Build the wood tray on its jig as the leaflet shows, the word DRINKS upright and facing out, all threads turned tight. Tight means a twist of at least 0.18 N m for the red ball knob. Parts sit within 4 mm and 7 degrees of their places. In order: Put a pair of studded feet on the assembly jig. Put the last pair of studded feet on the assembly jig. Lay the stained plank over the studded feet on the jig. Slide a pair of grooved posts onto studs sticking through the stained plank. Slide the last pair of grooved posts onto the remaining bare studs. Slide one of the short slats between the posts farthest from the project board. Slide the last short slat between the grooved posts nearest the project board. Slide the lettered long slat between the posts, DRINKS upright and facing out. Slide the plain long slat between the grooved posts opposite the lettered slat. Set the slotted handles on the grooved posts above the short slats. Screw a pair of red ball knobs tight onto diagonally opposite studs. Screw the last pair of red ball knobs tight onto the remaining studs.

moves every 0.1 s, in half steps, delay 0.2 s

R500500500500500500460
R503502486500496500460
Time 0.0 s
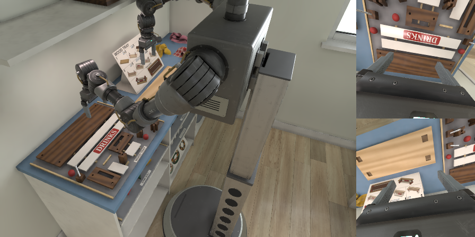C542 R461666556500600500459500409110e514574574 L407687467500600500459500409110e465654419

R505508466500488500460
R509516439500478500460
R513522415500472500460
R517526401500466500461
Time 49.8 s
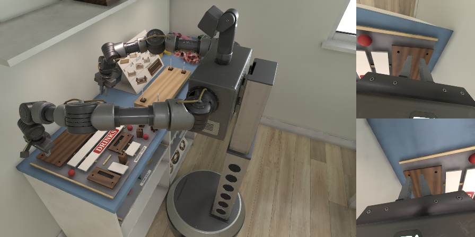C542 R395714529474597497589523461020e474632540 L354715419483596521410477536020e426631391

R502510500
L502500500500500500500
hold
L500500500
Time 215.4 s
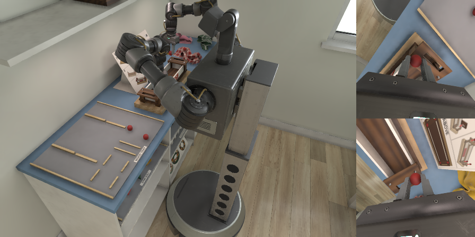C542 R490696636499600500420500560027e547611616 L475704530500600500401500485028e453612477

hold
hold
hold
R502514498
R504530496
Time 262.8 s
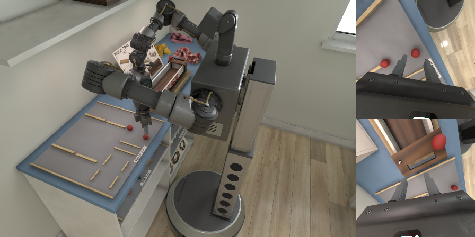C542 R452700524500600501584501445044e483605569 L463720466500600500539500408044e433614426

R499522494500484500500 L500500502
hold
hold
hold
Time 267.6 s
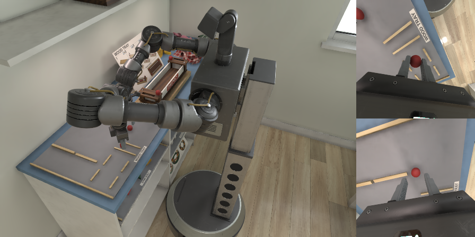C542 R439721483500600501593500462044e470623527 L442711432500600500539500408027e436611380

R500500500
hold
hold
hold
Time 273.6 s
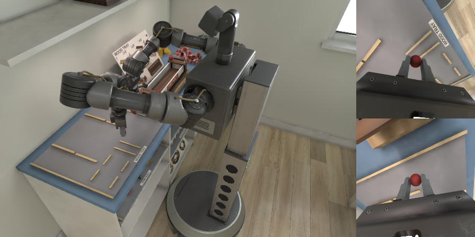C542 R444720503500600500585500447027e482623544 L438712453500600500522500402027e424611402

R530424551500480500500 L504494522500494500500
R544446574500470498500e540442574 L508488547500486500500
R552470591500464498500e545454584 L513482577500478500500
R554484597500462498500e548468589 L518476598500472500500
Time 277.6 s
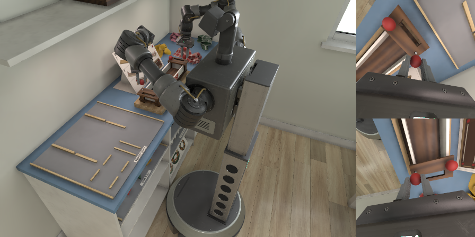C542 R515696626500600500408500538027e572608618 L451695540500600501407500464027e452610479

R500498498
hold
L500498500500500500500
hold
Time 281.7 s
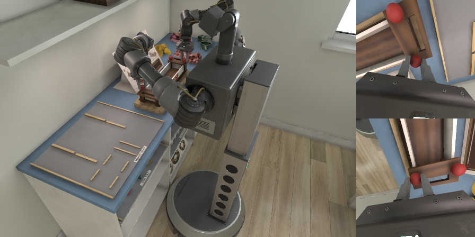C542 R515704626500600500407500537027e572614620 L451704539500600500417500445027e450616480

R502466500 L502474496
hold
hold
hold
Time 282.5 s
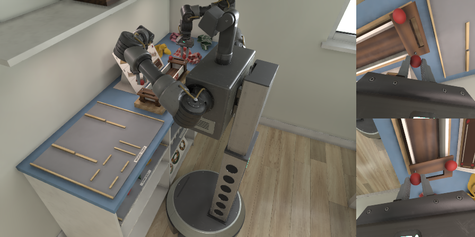C542 R515696626500600500407500537027e573611619 L451695539500600500417500445027e451611479

hold
hold
hold
hold
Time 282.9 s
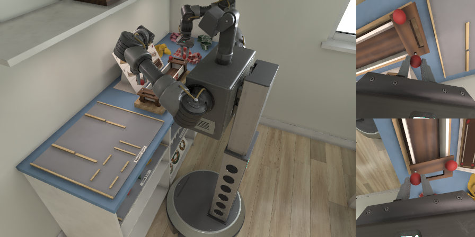C542 R515696626500600500407500537027e573611619 L452695539500600500417500445027e451611479

hold
R498514500 L500516500
R498530500 L498530498
R498534500 L498534498
R498528500 L498528498
R500522498 L500522498
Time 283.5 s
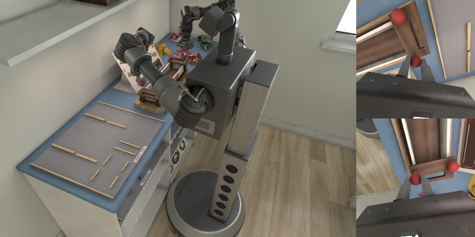C542 R515699626500600500407500537027e572613619 L452698539500600500417500445027e450613479

R502516498 L500518498
R500510500
R500506500 L500504500
hold
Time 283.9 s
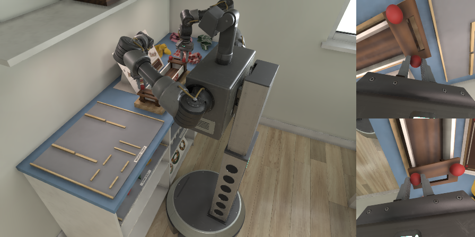C542 R514704626500600500407500537027e572615620 L451703539500600500417500445027e449617479

hold
R500488500e500486496 L500484502
R502470500 L500468502
R502454500 L502458502
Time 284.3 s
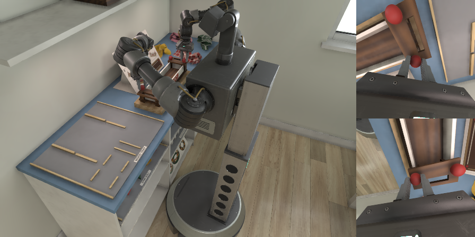C542 R514704626500600500407500537027e572615620 L451704539500600500417500445027e449617479

R504452498 L502460498
R504466500 L502472498
hold
L500500502
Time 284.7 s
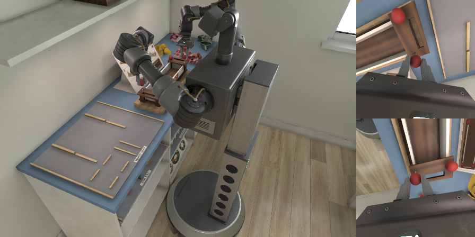C542 R515696626500600500407500537027e573611619 L451696539500600501417500445027e450612479

R498502502
hold
hold
hold
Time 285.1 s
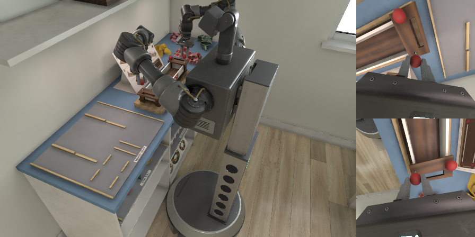C542 R515696626500600500407500537027e573611619 L451695539500600500417500445027e451612479

hold
hold
hold
R500514500 L500510500
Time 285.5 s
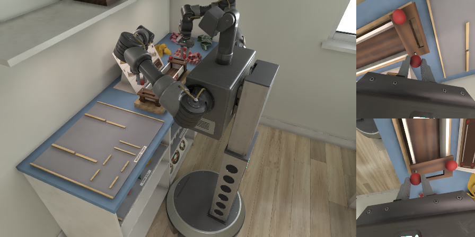C542 R515696626500600500407500537027e573611619 L452695539500600500417500445027e451612479

R500526498 L500522500500498498500
R500530500 L500530500
R500526500 L498528502e496512500
R500522500 L498522500
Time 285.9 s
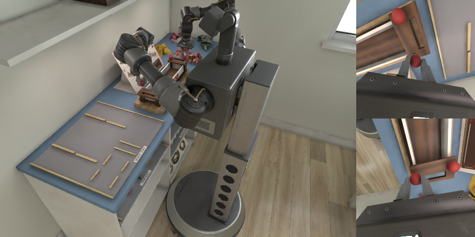C542 R515699626500600500407500537027e572612619 L452698539500600500417500444027e450613479

R500516498 L500516498
R500508498 L502514500
L500514500
hold
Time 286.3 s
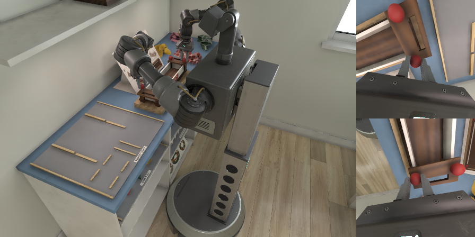C542 R515703626500600500407500537027e572614620 L451703539500600500417501444027e450616480

hold
hold
hold
hold
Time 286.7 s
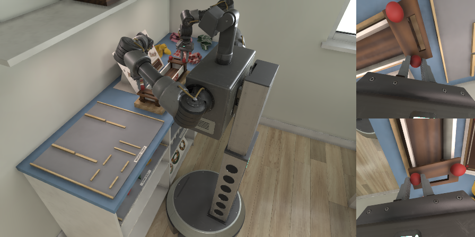C542 R515704626500600500407500537027e572614620 L451704539500600500417500444027e450617480

L500498500502500500500
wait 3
R502500498 L500500500
R502502498500508500500 L500502500500508500500
R502502498500544500500 L500504500500544500500
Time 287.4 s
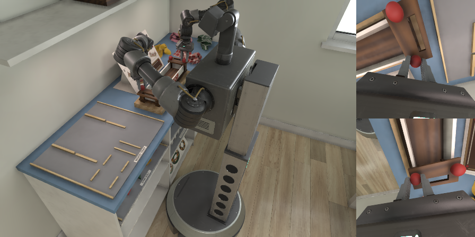C542 R515704626500600500407500537027e572614620 L451704539500600500417500444027e450617480

R502502498498584498500 L500504500502584500500
R502502498498606498500e498506502 L500504500502604500500e510474499
R500502498500610500500 L500504500500610500500
R500502498500610500500 L500504498500612500500
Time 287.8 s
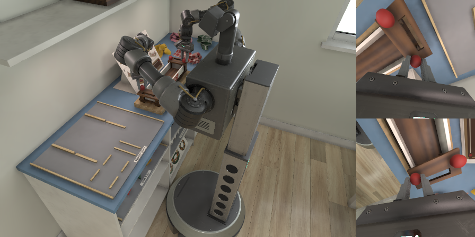C542 R515704626500600500422500563027e572616620 L451704539500600501404500470027e450616480

R502502498498610500500 L500504500500612500500
R502502498498610500500e502506502 L500502500500610500500e510486503
R500502496498610500500 L500502498500608502500e504496502
R500502496498612500500 L500502498502610502500e498502500
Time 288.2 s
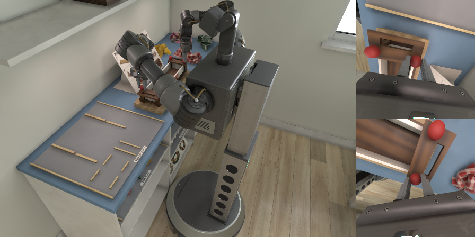C542 R515704626500600500489500599027e573617621 L451704540501600500412501547027e453610480

R500502496498610500500 L500502500500610500500e500502500
R500502496498610500500 L500502500500610500500e502502502
R500502496498612500500 L500502500500610500500e502502502
R500502496498610500500 L500502500502608500500e498502500
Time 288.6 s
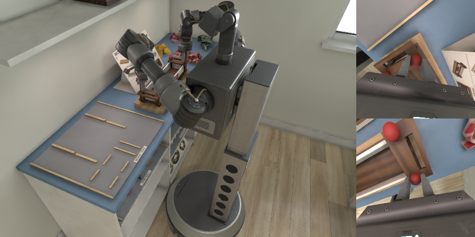C542 R515704626500600500563500578027e573618621 L451704539501600500470500595027e454610481

R500502496498610500500 L500502500502610500500e500500500
R498502496498610500500 L500502500502610500500e500500500
R498502496500610500500e498498500 L500502500502610500500e498502500
R498502498500610500500e498490498 L500502500502610500500e498504502
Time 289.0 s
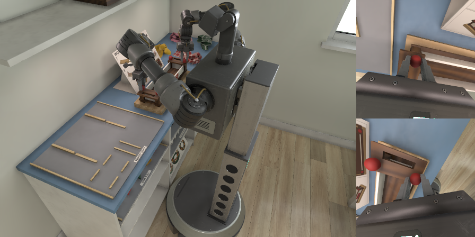C542 R515704626500600500599500510027e573620621 L451704540501600499547500588027e454610481

R498502498498610500500 L500502500502610500500e498502500
R498502498498610500500 L500502500502610500500e500500500
R498502498500608500500 L500502500502608500500e498502500
R498502498500610500500 L500502500500608500500e498504500
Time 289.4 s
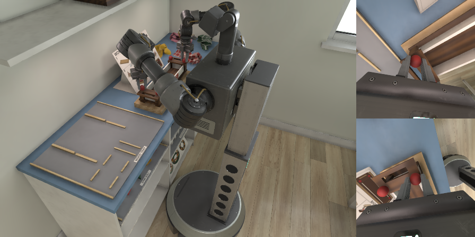C542 R515704626500600500577500436027e573619621 L451705540500600499596500529027e454610481

R498502498500610500500e500498500 L500502500500608500500
R498502500500610502500e500492498 L500502500500608500500e500498500
R500502500500610502500 L500502500502610500500e494504497
R500502500498610500500 L500502500500608500500e496504498
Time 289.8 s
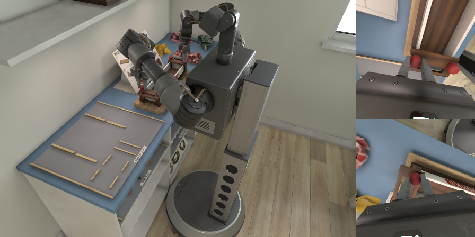C542 R515704626500600501510501401027e573620621 L451705540500600500589500454027e455609481

R500500500500608500500 L500502500500608500500e498500498
R500500500500608500500 L500502500500608500500
R500500500500602500500 L500502500500602500500
R500500500500566500500 L500502500500566500500
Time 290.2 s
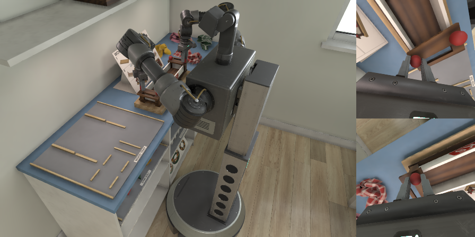C542 R515704626500600500444500417027e573620621 L451705540499600500539500408027e454609481

R500500500500526500500
hold
hold
hold
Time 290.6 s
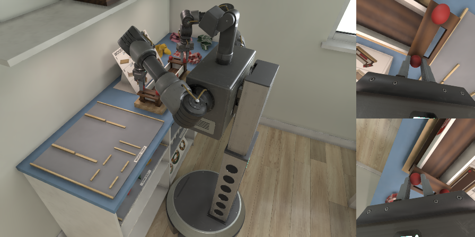C542 R515704626500600500408500462027e573621622 L451705540500600500481500402027e456607482

hold
R500502500
hold
hold
R500502500500500500510 L500502500500500500510
R500502500500500500509 L500502500500500500509
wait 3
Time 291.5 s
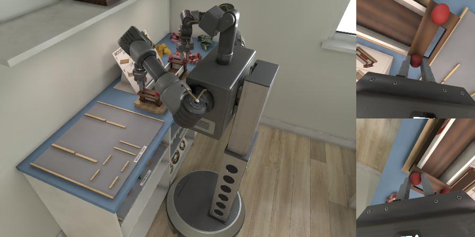C542 R515704626500600500408500462029e573622622 L451705540500600500481500402027e456607482

hold
hold
hold
R500500500500476500500e498490498 L500498498500476500500
R500500500500432500500 L500498500500434500500
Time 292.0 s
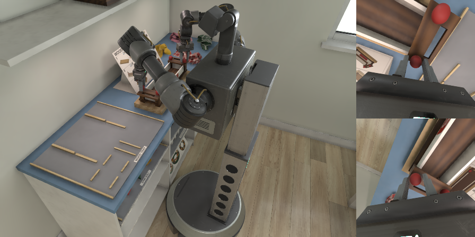C542 R515704626500600500408500462036e573622622 L451705540500600500481500402036e456607482

R498498498500400500500 L500500500502404498500
R500498498500390500500 L498500500502394498500
R500498498500388500500e498490498 L498500500500390500500
R500500498500388498500 L500500498498390500500
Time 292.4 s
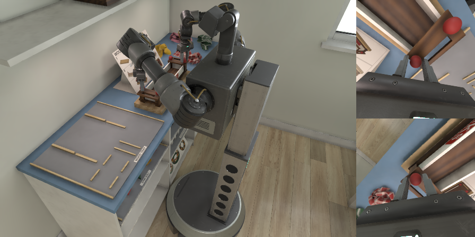C542 R515704626500600500424500435036e573620621 L451705540500600500511500401036e454609481

R500500498500388498500 L502500498500392500500
R500500500500388500500 L500500500500392500500
R500498500500386500500e500490498 L500500500500390500500
R500500500500388500500 L500500500500392500500e496512500
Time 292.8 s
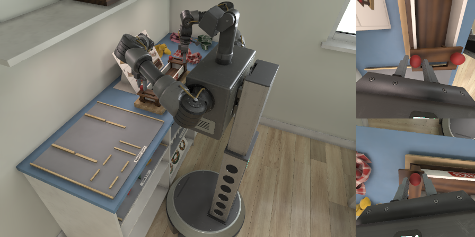C542 R515704626500600500494500400036e572619621 L451705540500600500578500438036e451615480

R500500498500388500500 L498500498500392500500e500496498
R500500498500388500500 L500500498500392498500e502494500
R500498500500388500500 L500498500500392500500e500500500
R500498500500388500500 L500500500500392500500e500500500
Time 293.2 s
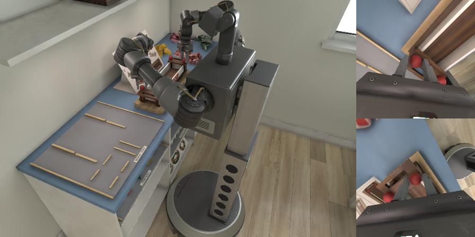C542 R515704626500600500576500435036e572617621 L451705540500600500598500521036e450618480

R500500500500388498500 L500500500500390500500e500498498
R500500498500388500500 L500500498500392500500e500500500
R500500500500388500500 L500498498500390500500e500500500
R502498500500388500500e502502500 L500500500500392500500e498502498
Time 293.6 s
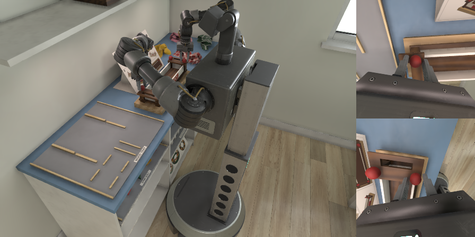C542 R515704626500600500600500509036e572615620 L451705540500600500554500584036e450617480

R500500500500388500500 L500500500500392498500e500500500
R500500500500388500500 L500500500500392498500e502496500
R500500500500386500500 L500498500500390500500e500500500
R500500498500388500500 L500500498500392500500e500500500
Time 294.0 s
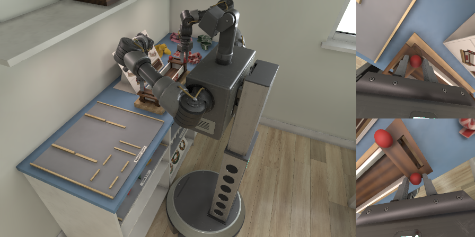C542 R515704626500600500562500578036e572615620 L451705540500600500480500598036e450618480

R500498498500388500500e504510502 L500500498500390500500e500500500
R500498500500388500500 L500500500500390500500e500502500
R500500500500388500500 L500500500500392498500e500498500
R500500500500388500500 L500500500500392498500e500498500
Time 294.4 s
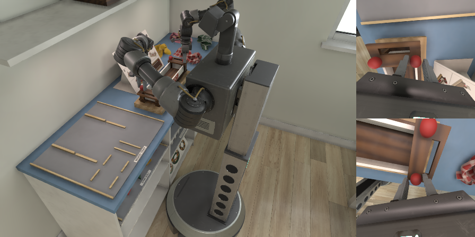C542 R515704626500600500485500599036e571614620 L451705539500600500416500554036e450617480

R500500498500388500500 L498500498500390500500e500502500
R500498500500386500500e500500500 L500500498500390500500e498506500
R500500500500410498500e502512504 L500500500500414500500e500500500
R500500500500456498500 L500498502500456500500
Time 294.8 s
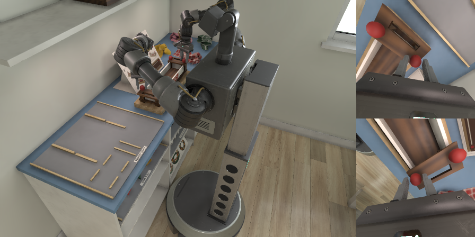C542 R515704626500600500419500558036e572613620 L451705540500600500402500479036e450617480

R500500500500488500500
hold
R500498498500500500464 L500500498500502500464
hold
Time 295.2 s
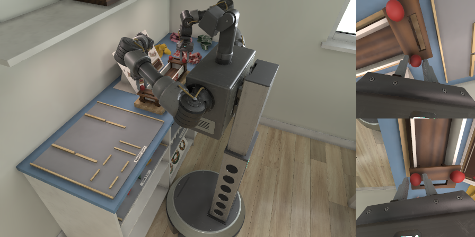C542 R515704626500600500402500521036e572615620 L451705540500600500418500443036e450618480

hold
hold
hold
hold
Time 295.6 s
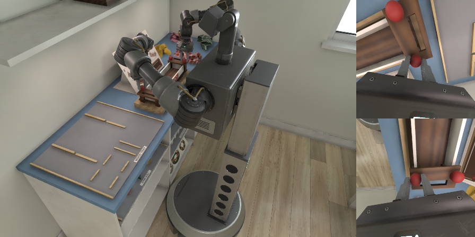C542 R515704626500600500402500521029e572615620 L451705540500600500418500443029e450618480

R500500500500526500500 L500500500502524500500
R500500500500568500500 L500500500502566500500
R500500500500600500500 L500500500500600500500e510474499
R500500500500612500500 L500500500500612500500
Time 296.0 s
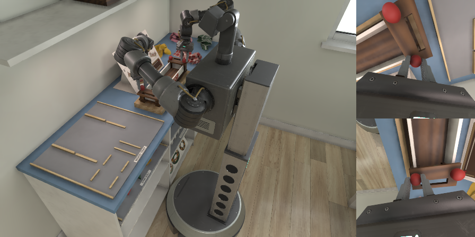C542 R515704626500600500406500533027e572615620 L451705540499600501411500454028e450617480

R502500500500612500500e502508502 L500500500500612500500
R500500498500612500500 L500500500500612500500
R500500498500614500500 L500500498500614500500
R502500498500614500500e502506500 L500500498500614500500e506490501
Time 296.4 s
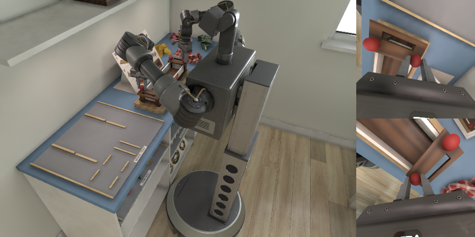C542 R515704626500600500457500590027e572617621 L451705540500600501405500531028e452612480

R502500498500614500500 L500500498500612500500e502498500
R502500498500614500500 L500500500500612500500e500502500
R502500498500612500500 L500500500500612500500e500504502
R500500498500612500500 L500500500500612502500e498504498
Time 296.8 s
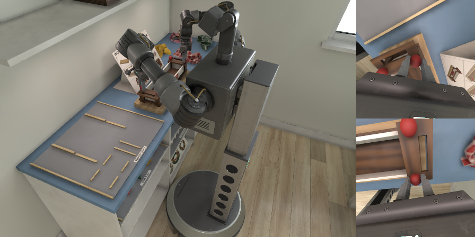C542 R514704626500600500537500593027e572619621 L451705540501600500457500590028e454609481

R500500498498614500500 L500500500502614502500e500502500
R500500498498614500500e498500500 L500500500502614500500e500500500
R500500496500612500500e498490498 L500500500500614500500e500498498
R500500496500612500500 L500500500500614500500e500500500
